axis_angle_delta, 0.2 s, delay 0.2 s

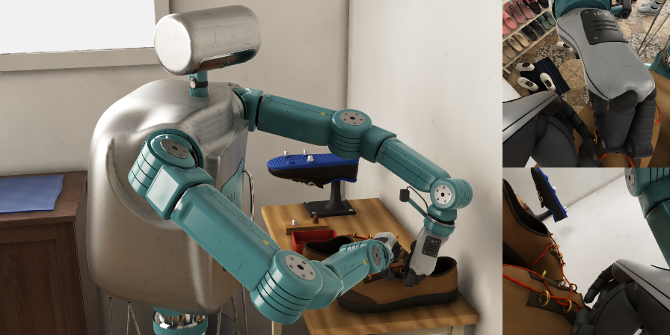R 480 82 98, 37 46 -81, 9 85 52, 4, tips 18 33 106, 18 61 108, 6 43 74. L 506 84 81, -32 54 -78, 5 83 55, 0, tips 17 -39 107, 19 -51 109, 7 -45 63. Base. Camera 469 -1337 817, -20 92 -32, 98 21 -2

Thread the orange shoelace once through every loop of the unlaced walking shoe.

right position: 0.7 0.3 -0.6; rotation: -0.82 -0.40 -0.41 9.9; thumb: 0.0 0.0 0.0; index: 0.0 0.0 0.0; middle: 0.0 0.1 0.0
left position: 0.0 0.0 0.0; thumb: 0.1 -0.7 -0.4; index: 0.1 0.7 -0.5; middle: 0.0 0.0 0.0
